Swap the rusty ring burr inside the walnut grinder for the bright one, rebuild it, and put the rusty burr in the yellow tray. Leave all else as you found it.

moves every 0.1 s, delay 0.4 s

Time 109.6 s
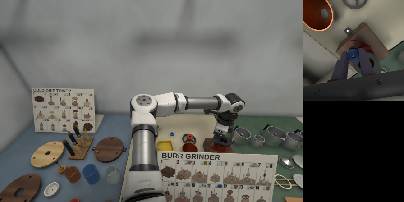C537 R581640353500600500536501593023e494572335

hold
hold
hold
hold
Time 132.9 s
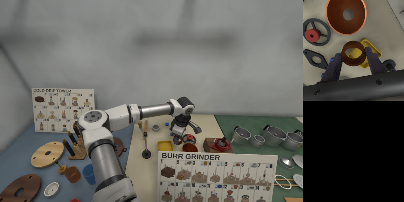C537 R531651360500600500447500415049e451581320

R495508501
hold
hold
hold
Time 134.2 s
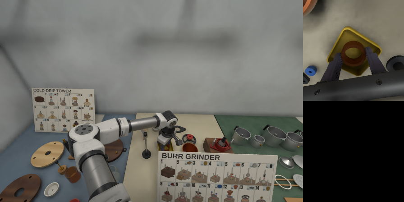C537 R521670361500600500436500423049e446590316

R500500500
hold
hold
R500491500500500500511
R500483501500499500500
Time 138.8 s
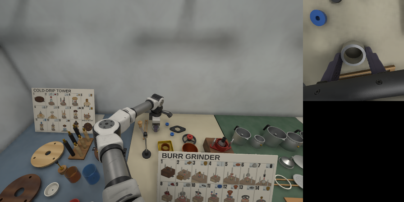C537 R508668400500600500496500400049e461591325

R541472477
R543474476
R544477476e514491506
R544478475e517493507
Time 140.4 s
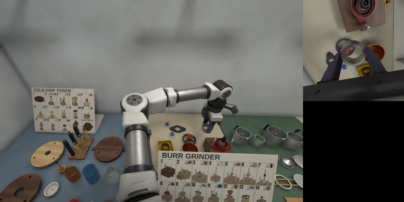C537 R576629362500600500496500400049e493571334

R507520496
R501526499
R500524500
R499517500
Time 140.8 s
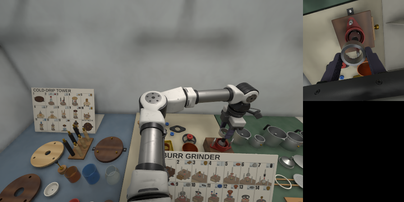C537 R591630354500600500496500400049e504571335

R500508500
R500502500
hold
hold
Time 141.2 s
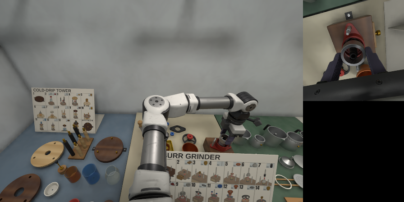C537 R592640353500600500496500400049e504576335

R499504500
R499508500
R499510500
R500510501
R500506501
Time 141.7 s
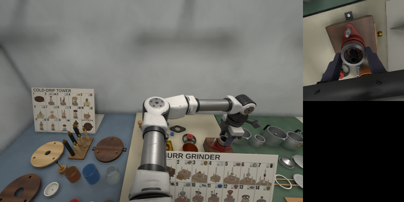C537 R592642353500600500496500400049e504577335

hold
R500500500
hold
R500501500500500500512
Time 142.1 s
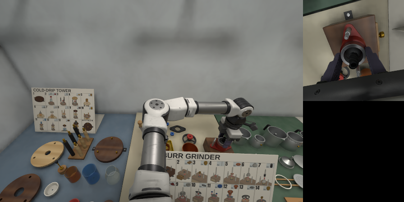C537 R592645353500600500496500400049e504579335

hold
hold
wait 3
R500488500500500500515
R499477500
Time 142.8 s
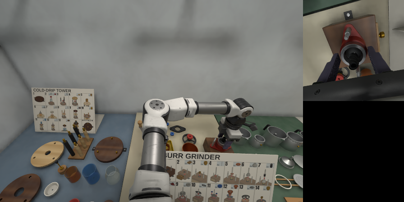C537 R592646353500600500496500400061e504579335

R496473503
R492475508
R485480516
R477488522
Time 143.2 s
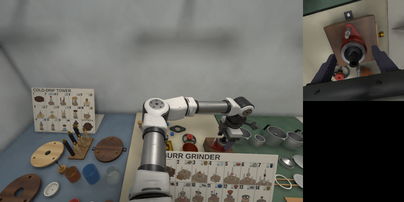C537 R591641353500600500496500400076e504576335

R470499529
R466507534
R465513535
R465517534
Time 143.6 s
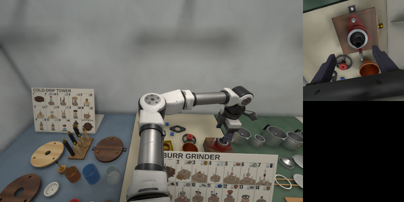C537 R585632359500600500496500400076e499572335

R466521533
R467524533
R468526532
R469528530
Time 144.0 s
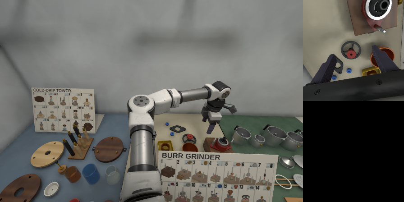C537 R570637374500600500496500400076e490575334

R471531529
R472533528
R476535523
R481534518
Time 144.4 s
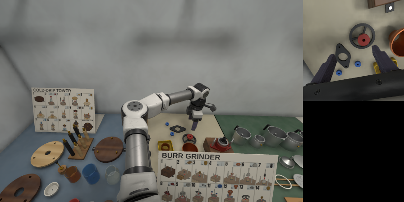C537 R556649388500600499496499400076e485581334

R489528512
R495520506
R499510502
hold
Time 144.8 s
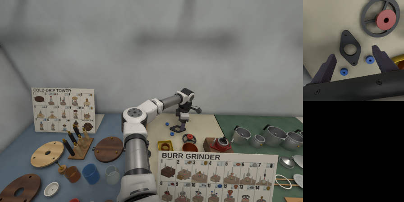C537 R546664398500600499496499400076e485589333

R500500500
hold
R500501500
R500508499
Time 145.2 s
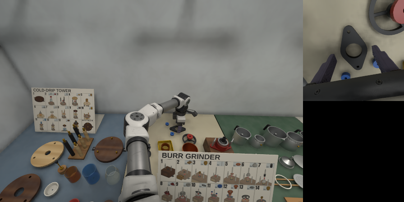C537 R545669399500600500496500400076e486592333

R500515499500500500460
R500512500500500500460
R501504500500500500460
hold
R500499499500500500460
R500499500500500500490
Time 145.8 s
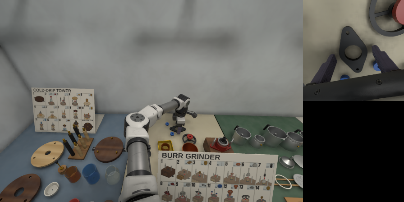C537 R544673399500600500496500400076e487594333

R500499500500500500490
R500500500500500500490
R500500500
hold
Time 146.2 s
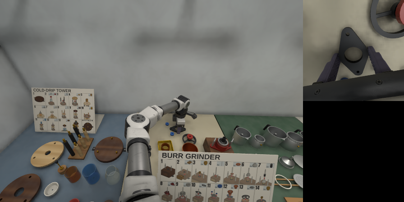C537 R545674399500600500496500400059e487594333

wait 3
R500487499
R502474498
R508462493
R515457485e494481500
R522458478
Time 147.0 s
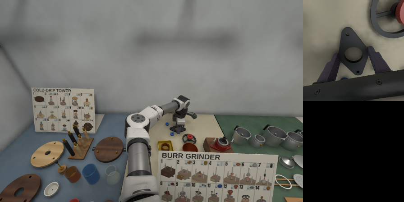C537 R545673399500600500496500400059e486593333

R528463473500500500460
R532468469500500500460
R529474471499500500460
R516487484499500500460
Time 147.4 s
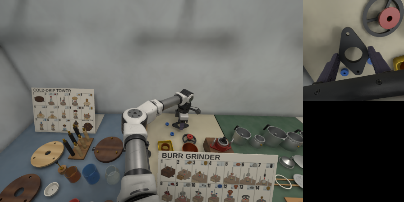C537 R549657395500600500496500400060e484585333

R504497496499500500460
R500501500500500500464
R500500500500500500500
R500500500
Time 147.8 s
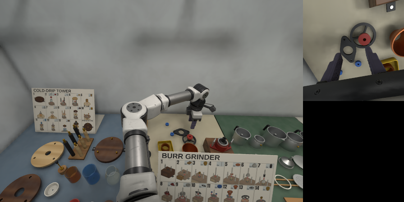C537 R561644383500600500496500400044e486580334

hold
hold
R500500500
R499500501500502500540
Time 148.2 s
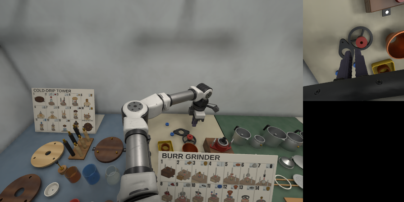C537 R562644382500600500496500400009e486579334

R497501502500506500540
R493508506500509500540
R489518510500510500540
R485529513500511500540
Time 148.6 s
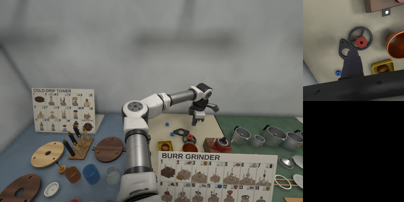C537 R562644382500600500496500400000e486580334

R482536515500511500540
R482538516500511500533
R484536514500511500500
R489529511500510500500
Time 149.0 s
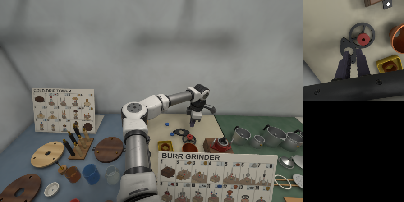C537 R558650386500600500483500402028e485583334

R493520506501508500500
R497511503501506500500
R498504501
R500501500
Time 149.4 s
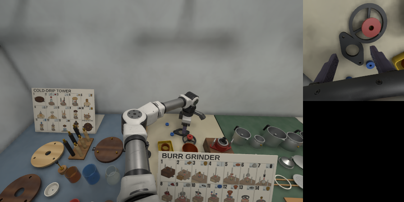C537 R551666392500600499466499406068e485591333

hold
hold
R500508500
R500515500500500500460
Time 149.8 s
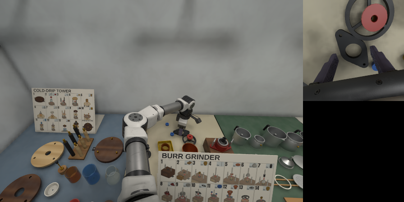C537 R550670393500600500460500408068e485592333

R501512500500501500460
R500504500500500500460
hold
R500499500500500500460
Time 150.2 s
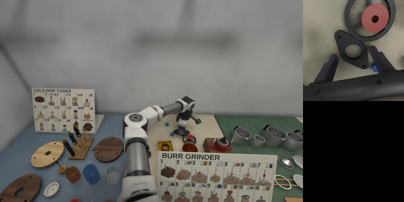C537 R550673393500600500460500408068e486594333

R500500500500500500490
R500500500500500500490
R500500500500500500490
hold
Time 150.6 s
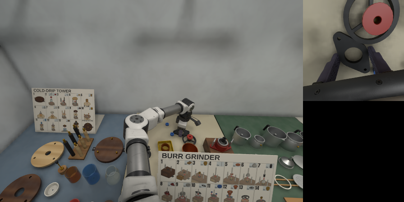C537 R550674393500600500460500409059e486595333

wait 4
R500497501
R499492502
R499483501
R501475499
R506465494
R512458489
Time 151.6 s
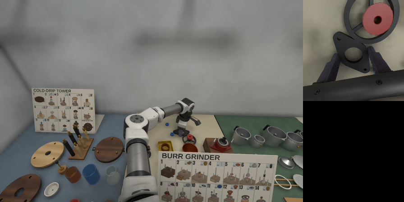C537 R550673393500600500460500408059e486594333

R519457482500501500500
R525461476
R529465472
R531469470
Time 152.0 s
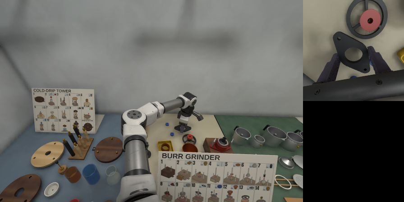C537 R552659391500600500460500408059e484586333

R533473469499501500500
R534477468
R536479466
R537482465
